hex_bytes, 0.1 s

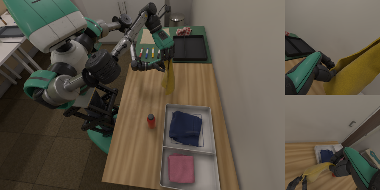R 79 497 577, 7 100 2, 59 -2 -80, 0, tips 14 42 123, 21 56 125, 4 57 125, -13 51 122, -27 53 109. L 94 680 648, 74 26 -62, -67 21 -71, 0, tips 16 -41 123, 21 -56 125, 4 -55 124, -13 -51 122, -27 -53 110. Base. Camera 876, -8 82 57, 99 10 0

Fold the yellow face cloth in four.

8007F87FE7FF7F27CBFFF8008008008008008008008008008008008008008008008097EC7F57987FB82DFFF800800800800800800800800800800800800800800800800800800
